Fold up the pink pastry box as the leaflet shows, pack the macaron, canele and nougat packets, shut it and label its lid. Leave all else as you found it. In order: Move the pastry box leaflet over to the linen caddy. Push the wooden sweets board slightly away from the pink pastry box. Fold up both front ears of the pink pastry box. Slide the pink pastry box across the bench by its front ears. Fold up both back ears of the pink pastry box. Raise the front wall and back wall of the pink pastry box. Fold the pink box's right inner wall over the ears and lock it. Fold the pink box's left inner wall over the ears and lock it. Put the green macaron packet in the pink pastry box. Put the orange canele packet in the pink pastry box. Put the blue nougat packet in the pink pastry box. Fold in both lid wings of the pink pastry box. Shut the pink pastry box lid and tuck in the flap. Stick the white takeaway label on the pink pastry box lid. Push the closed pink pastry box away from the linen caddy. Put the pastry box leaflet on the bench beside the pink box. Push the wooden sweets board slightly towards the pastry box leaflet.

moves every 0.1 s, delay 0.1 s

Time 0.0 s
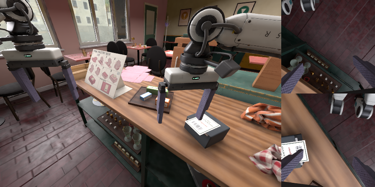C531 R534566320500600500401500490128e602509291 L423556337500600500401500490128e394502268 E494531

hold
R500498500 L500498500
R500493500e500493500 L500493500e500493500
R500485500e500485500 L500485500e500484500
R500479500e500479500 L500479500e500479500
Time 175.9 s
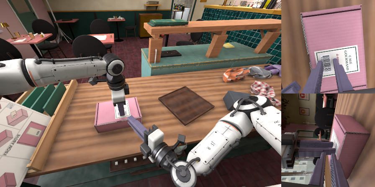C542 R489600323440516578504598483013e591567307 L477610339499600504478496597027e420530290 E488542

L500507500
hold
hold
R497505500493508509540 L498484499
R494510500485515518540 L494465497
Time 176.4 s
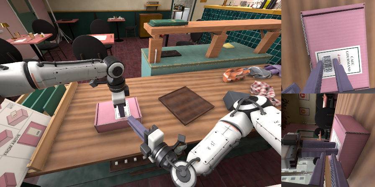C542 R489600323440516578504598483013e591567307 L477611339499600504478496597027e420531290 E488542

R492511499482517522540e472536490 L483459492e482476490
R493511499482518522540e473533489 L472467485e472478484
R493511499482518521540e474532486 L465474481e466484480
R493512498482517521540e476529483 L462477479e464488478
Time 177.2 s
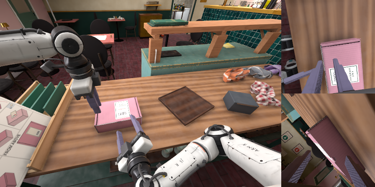C542 R483610322469532590433560456090e570594295 L454587326499600504478496597027e397518275 E488542

R492513497483517521500e482518480 L500500500
R492513497483517521500e483516479
R491513496482517521500e485515479
R491512496484515520500
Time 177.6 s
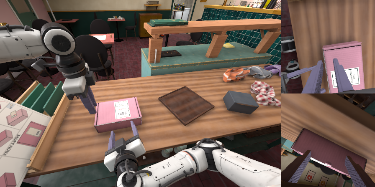C542 R479616320480548585409523466090e562602286 L452586325499600504478496597027e395518274 E488542

R495507497490509512500
R498502499497503504500
hold
hold
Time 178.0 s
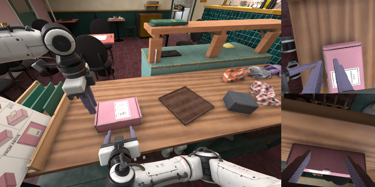C542 R477619319482558580402500478090e558606280 L452586325499600504478496597027e395518274 E488542

R498500509 L481490489502492495500
R496500519 L462479479504483490500
R493499526500500500500 L454475474505480487500
R493499530e499492513 L455476474505480488500
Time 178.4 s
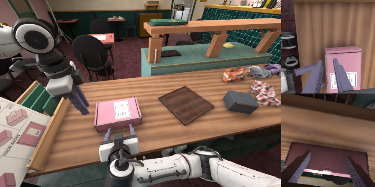C542 R476619323482557580402500478090e558605281 L444582321506600507466495594027e385518265 E488542

R493499534 L456476475505480488500
R493500535 L456476475504480488500
R492499534 L454476475504480488500
R492499535 L455475476504481488500
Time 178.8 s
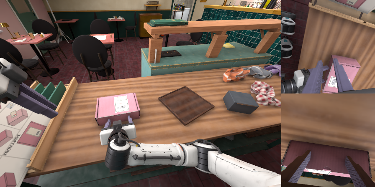C542 R473619337482558580402500478090e557602286 L425571310520596519439497579027e369524237 E488542

R492500534e496490513 L455475476504481488500
R493501535 L454476476504480488500
R493500534 L454476476504480488500
R493500531 L454475477504481488500
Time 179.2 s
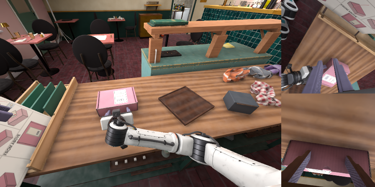C542 R469619351483557580402500478090e554598291 L405560299530589534418506557027e365533211 E488542

R495500520 L454475477505481488500
L453477477505480489500e507518472
R500500501e502498502 L452482476505479488500e508520475
L451488476505478487500e509520477
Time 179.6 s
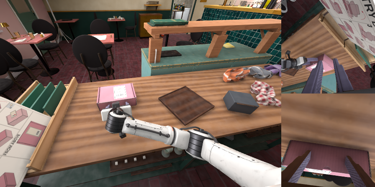C542 R467618360482557580402500478090e552595294 L384549288533580550407519532027e368540195 E488542

L451499477505477486500
L452509478505476485500
L453515478506475485500
L457517480505477487500
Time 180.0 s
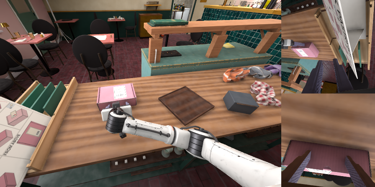C542 R468619360482557580402500478090e552595294 L363548278529568567408538501027e373550184 E488542

L473512488503486493500e510513488
L491505497501495498500
hold
hold
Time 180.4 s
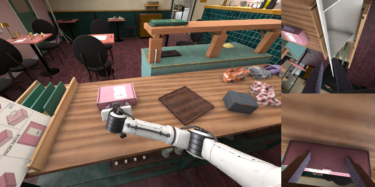C542 R468619360482557580402500478090e552595294 L351553272522561576415550484027e378556177 E488542

hold
hold
L501499500
hold
hold
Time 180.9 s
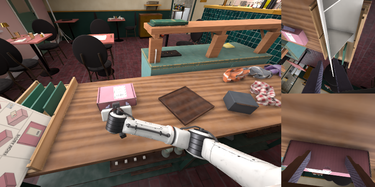C542 R468619360482557580402500478090e552595294 L351553272522561576415550484027e378556177 E488542

hold
R502495493500499500460 L504512509500499500503
R504491486500499500460 L508523518
R505490483500499500460 L508524521500499500500
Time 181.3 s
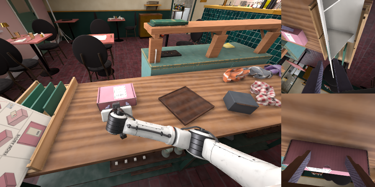C542 R468617358481557580403500477090e553595294 L352556275521561576415550483027e379556177 E488542

R504491484500500500460 L506520521
R503495490500500500460 L506518521
R501499497500500500460 L505516520
R500500500500500500460 L503509512
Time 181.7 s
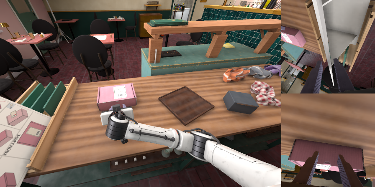C542 R470614352481557580403500477033e555597293 L356566286521561576415550483030e378556177 E488542

R499500500500500500467 L501502504
L500500500
hold
hold
hold
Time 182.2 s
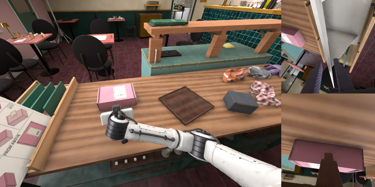C542 R469614352481557580403500477000e554597293 L356567287520561576415550483030e378556177 E488542

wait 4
L500500499500500500470
hold
L500500500
hold
hold
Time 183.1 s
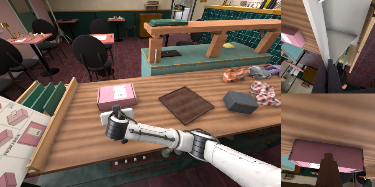C542 R469614352481557580403500477000e554596293 L356567286520561576415550483003e378556177 E488542

hold
R514499503498499499500 L500491500
R539497509495498498500 L500476500e494496508
R556495514493496497500e553491507 L501464501e491493513
R561495515492496497500e558487505 L500460501e491491513
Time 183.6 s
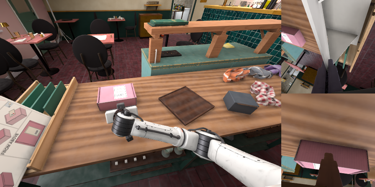C542 R477614354481560578403501475000e562596294 L356562286521562576415550483003e377555178 E488542

R561494515493496497500e556484502 L506463503501502499500e491489514
R561495514493496497500e555482497 L519468509501507499500
R560495514492496497500e552478495 L533477517501512500500
R560495514492497497500e549475492 L544490523501516500500
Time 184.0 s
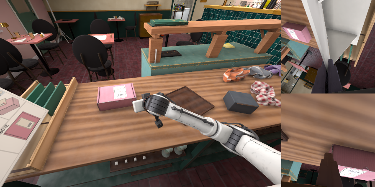C542 R504611360478569569405502469000e587589294 L359547288525562575414550487003e373550185 E488542

R561496514493497497500e547474489 L550498525501519500500
R561498512493497497500e544474485 L551500525500520499500
R561499511493497497500e540473483 L551500525500520499500
R560500511494497498500 L551499525500519500500
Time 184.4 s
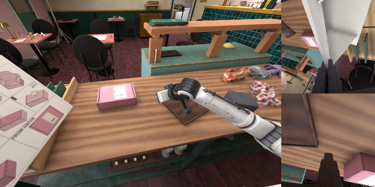C542 R534610367478578559407502463000e612575287 L383544300547561564415550514003e368542197 E488542

R560502510494497498500 L551499524500519500500
R560504509495497498500 L550499524500519500500
R561505508495497498500 L549500524500519500500
R561506507495498498500 L549499523500519500500
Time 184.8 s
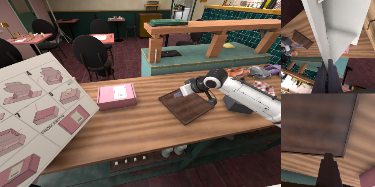C542 R560611371478583551409501458000e624564279 L405544311563561548422550539003e366532212 E488542

R560506507496498498500 L550499523500519500500e504476548
R560506507496498498500 L549499524500519500500
R560506507496497498500 L548499523500519500500
R560506507496497498500 L548500523500519499500
